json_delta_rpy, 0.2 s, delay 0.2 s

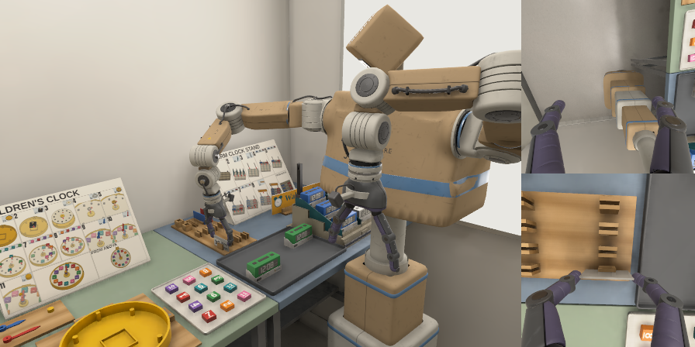R 314 -447 49, -15 -2 -99, -10 99 0, 75, tips 0 -48 146, 0 43 146. L 367 180 273, 0 0 -100, 0 -100 0, 126, tips 0 75 146, 0 -74 147. Base. Camera 926 601 636, -58 -76 -29, -79 61 -3

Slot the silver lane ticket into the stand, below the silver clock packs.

{"right": {"position": {"x": -0.3, "y": 0.2, "z": 26.4}, "grip": 0.48}}
